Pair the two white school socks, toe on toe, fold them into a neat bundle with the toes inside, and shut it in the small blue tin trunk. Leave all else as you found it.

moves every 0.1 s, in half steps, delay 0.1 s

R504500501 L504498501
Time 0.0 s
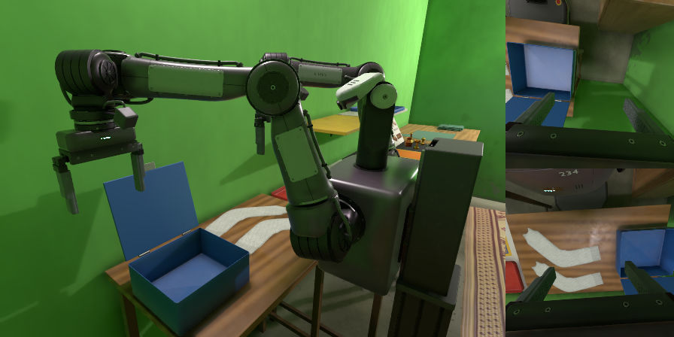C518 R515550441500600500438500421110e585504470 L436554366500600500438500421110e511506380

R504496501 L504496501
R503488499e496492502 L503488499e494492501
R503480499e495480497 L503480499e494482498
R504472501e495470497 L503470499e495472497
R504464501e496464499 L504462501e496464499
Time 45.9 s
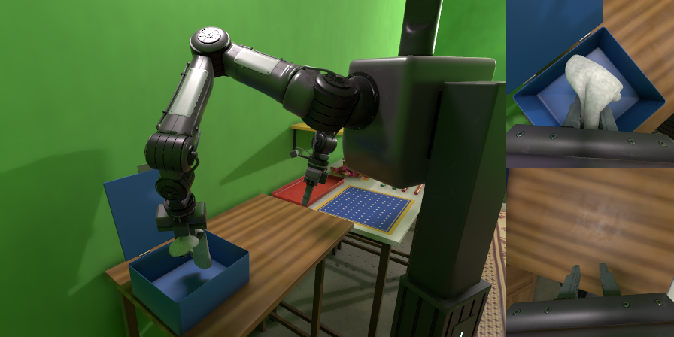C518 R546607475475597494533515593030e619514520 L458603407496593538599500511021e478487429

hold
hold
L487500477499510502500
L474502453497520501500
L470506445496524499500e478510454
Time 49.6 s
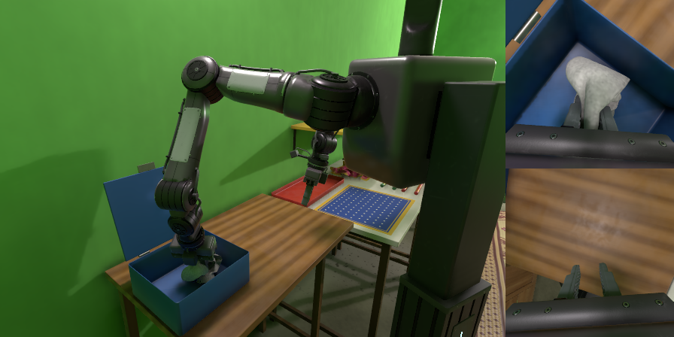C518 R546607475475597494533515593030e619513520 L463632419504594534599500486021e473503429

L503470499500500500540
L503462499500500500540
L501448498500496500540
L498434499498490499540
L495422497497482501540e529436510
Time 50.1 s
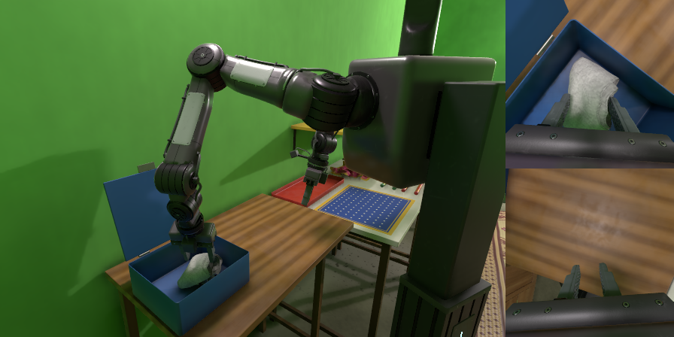C518 R546607475475597494533515593030e619513520 L463621419504594533599500488068e476495432

L491416496497472501535
L489414495497466501500
L487416494497464501500
L485418494500464500500
L485420494502464501500
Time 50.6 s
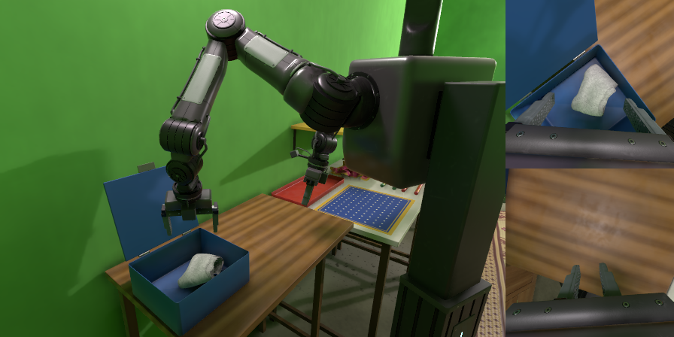C518 R546607475475597494533515593030e619514520 L459596418493595531598500520110e489474436

L485422494501464503500
L486424495501464503500e557448505
L484422499503462502500
L480420501505464503500
L471420507507466505500
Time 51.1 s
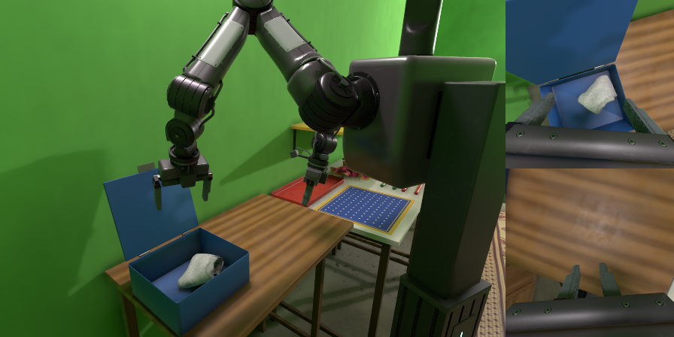C518 R546607475475597494533515593030e619514520 L453575417480594528585502553110e505460437

L464418514508466506500
L453418526512468508500e554470496
L444420536513472509500e544476492
L434430547514480512500e525486493
L433444551514488512500
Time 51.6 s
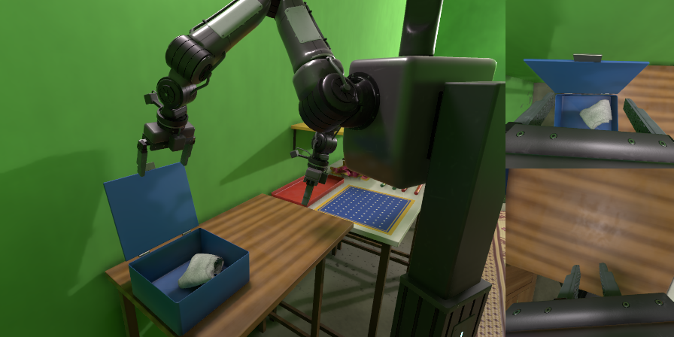C518 R546607475475597494533515593030e619514520 L438554425465589530567501574110e518452436

L460470533509494508500
L488490511
hold
hold
hold
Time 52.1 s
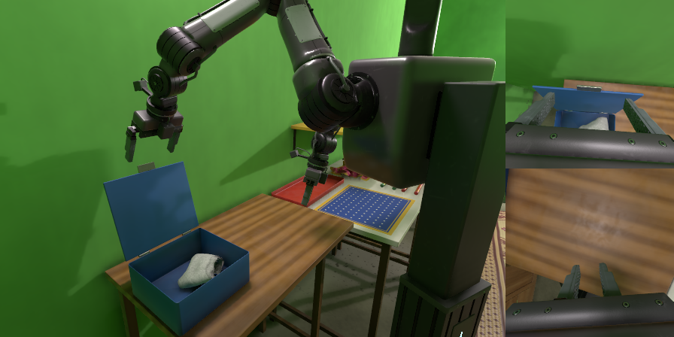C518 R546607475475597494533515593030e619514520 L433550430461586533565500576110e518452436

hold
L504500498
hold
hold
hold
L495516504500500500460
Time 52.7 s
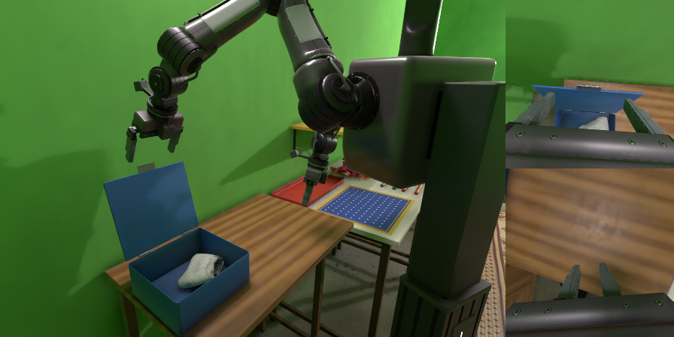C518 R546607475475597494533515593030e619514520 L433550430461586533565500576110e518452436

L486534510
L482536512500498500500
L483530510
L490524508
L495518507
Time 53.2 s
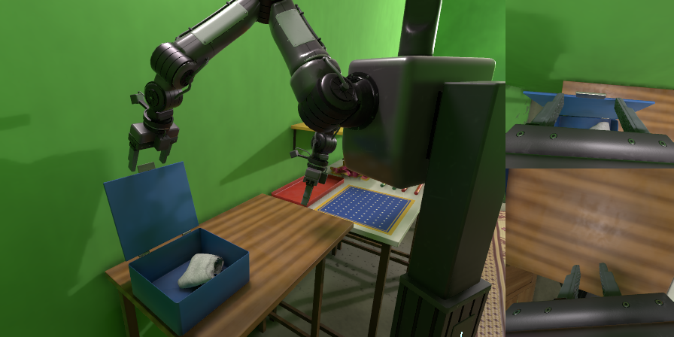C518 R546607475475597494533515593030e619514520 L428559433461586532564500577070e511456437

L501510503
hold
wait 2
L501498498500500500474
hold
hold
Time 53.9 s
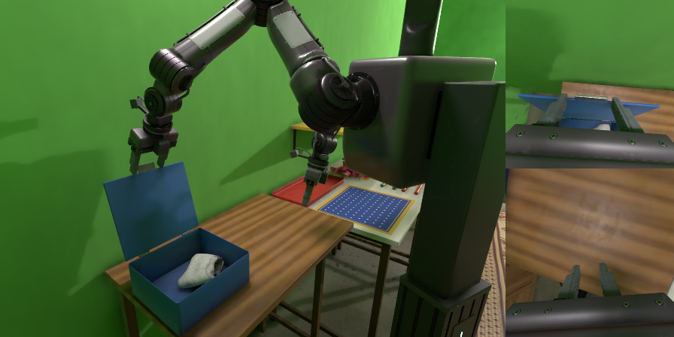C518 R546607475475597494533515593030e619514520 L428561433461586532564500577070e509457438

hold
hold
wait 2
L504496498
L504496498500500500494
hold
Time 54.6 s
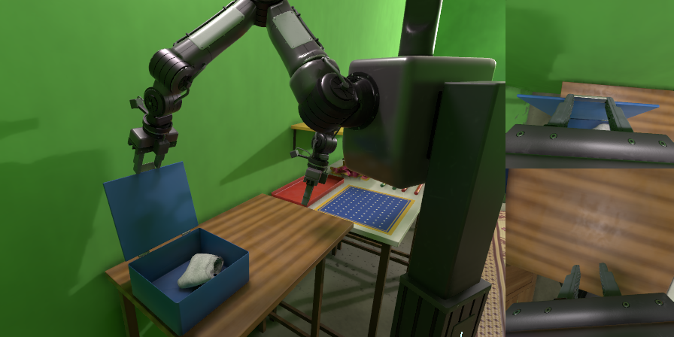C518 R546607475475597494533515593030e619514520 L428561433461586532564500577050e509457438

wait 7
L504494498
hold
hold
hold
hold
L516490487495500494500
L534486472489500488500
L549486461487500484500e521490502
L556486454484500481500e521492502
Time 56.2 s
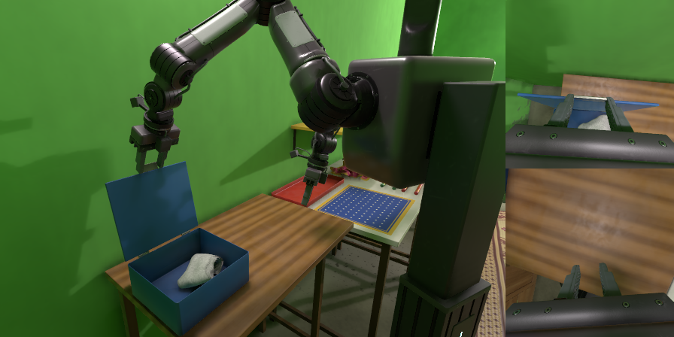C518 R546607476475597494533515593030e619513520 L433559428468591526564500577050e513456438

L563492446481500478500e519498508
L570500441480500476500e514502512
L575510437481500478500e509506516
L576520436483500479500e503512517
L575530437485500480500e496516517
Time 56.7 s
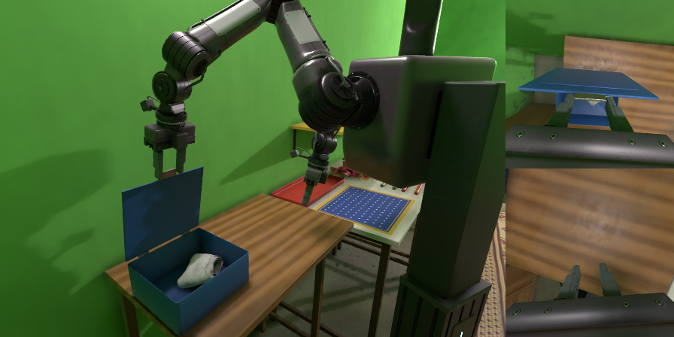C518 R546607475475597494533515593030e619513520 L450560414485598512564500577050e517455441

L572538438485500483500e486518517
L568548443489500485500e475522515
L563556446492500490500e466526511
L558566450496500492500e456530504
L553572454496500495500e445532496
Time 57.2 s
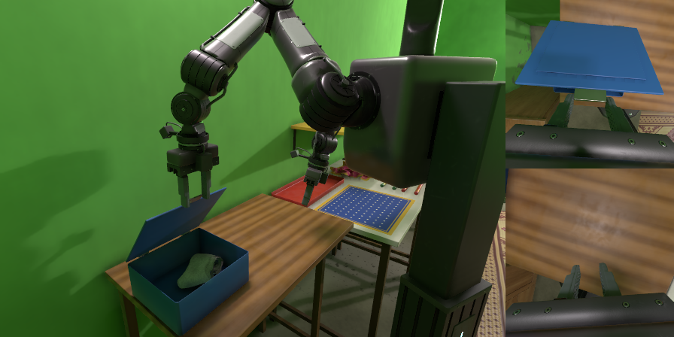C518 R546607475475597494533515593030e619514520 L470575398499600501564500577050e510462445

L544578460e435536489
L538582466502500501500e425542478
L531584473505500503500e421548467
L525584478507500505500e419552459
L517578485507500507500e427550455
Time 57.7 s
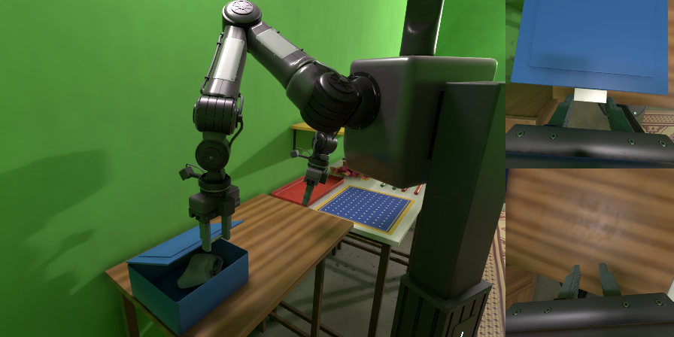C518 R546607475475597494533515593030e619514520 L481597389497600503564500577050e490474437

L513568492507500507500e439548451
L508552496505500506500e456538458
L506538499505500506500
L504526501504500505500
L502518501503500502500
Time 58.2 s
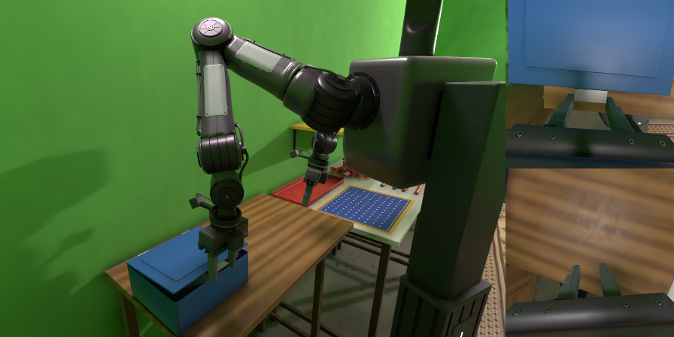C518 R546607475475597494533515593030e619514520 L482610387491599507564500577050e479482428

L502512501502500501500
L502508501502500501500
L502506501502500501500
L502504501502500501500
L502504501502500501500
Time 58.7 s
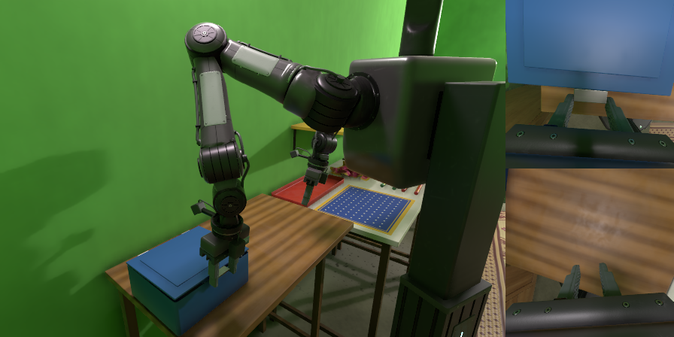C518 R546607475475597494533515593030e619514520 L483614387490599508564500577050e476486424

L502504501502500501500
L502504501502500501500
L502502501
hold
L502500501
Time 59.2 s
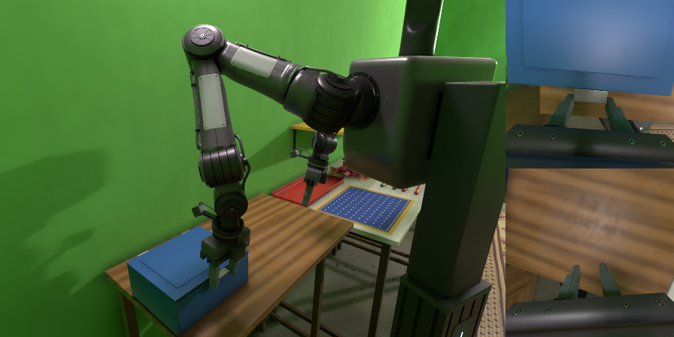C518 R546607475475597494533515593030e619514520 L483615387489599509564500577050e475487423

hold
hold
L503496499
hold
hold
hold
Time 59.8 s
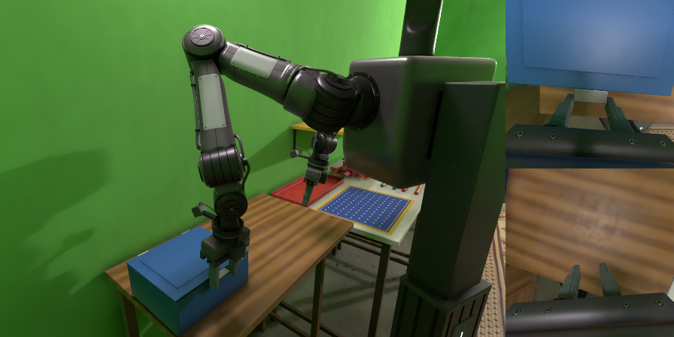C518 R546607475475597494533515593030e619514520 L483615387489599509564500577050e475487423

L503500499500500500525
hold
hold
hold
hold
hold
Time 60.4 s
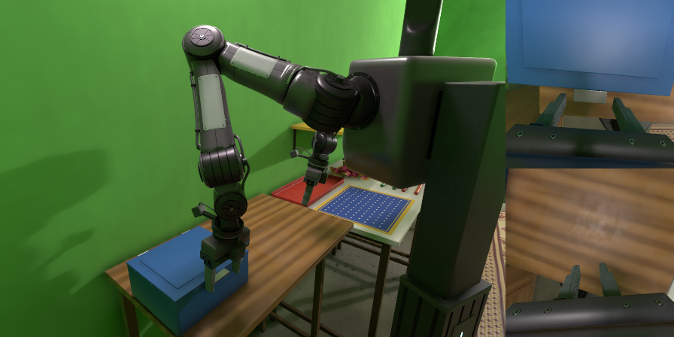C518 R546607476475597494533515593030e619514520 L483615387489599509564500577075e475487423

hold
L503490499502500501500
L504478501
L507464497501500498500
L507450493
L511440484505500493500
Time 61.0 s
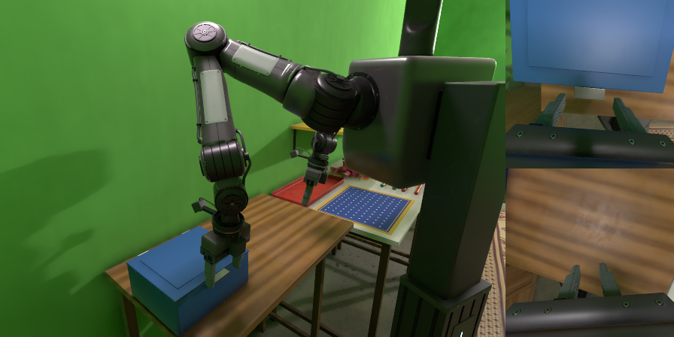C518 R546607475475597494533515593030e619514520 L483610387490599510564499577075e478483426

L513436475507502486500
L514434466508502481500
L512434462509502480500
L509454472509502484500
L506482487
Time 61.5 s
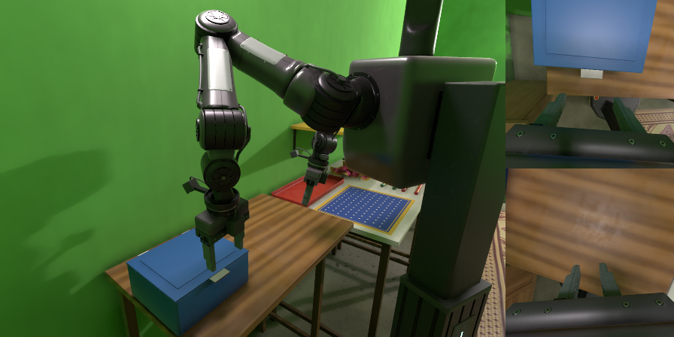C518 R546607475475597494533515593030e619514520 L486592379503599516564485575075e480478425

hold
hold
hold
hold
L504500498
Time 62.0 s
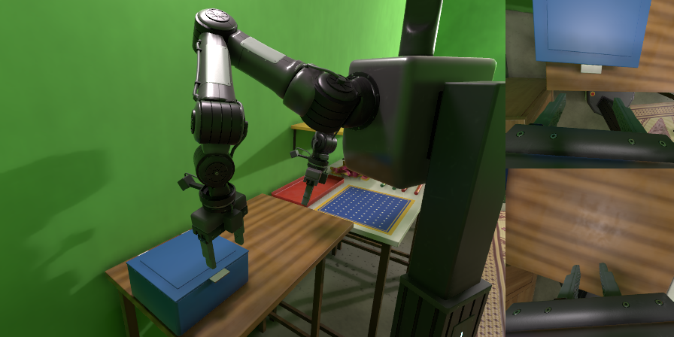C518 R546607476475597494533515593030e619514520 L486592379505598517564483575075e480478425

hold
L503500499
hold
hold
hold
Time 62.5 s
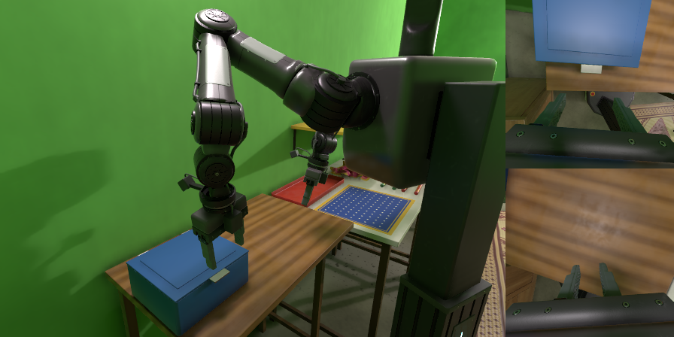C518 R546607475475597494533515593030e619514520 L486592379505598517564483575075e480478425

hold
hold
hold
hold
hold
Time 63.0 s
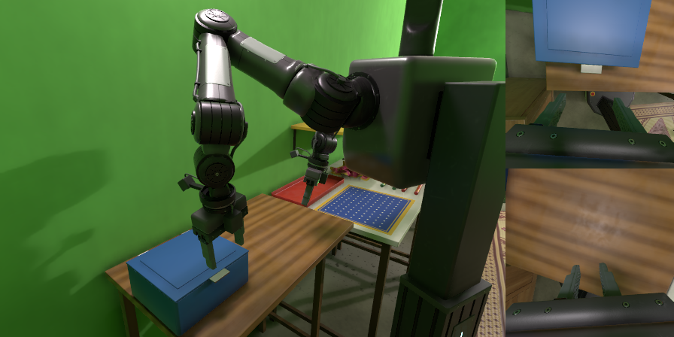C518 R546607475475597494533515593030e619514520 L486592379505598517564483575075e480478425

done
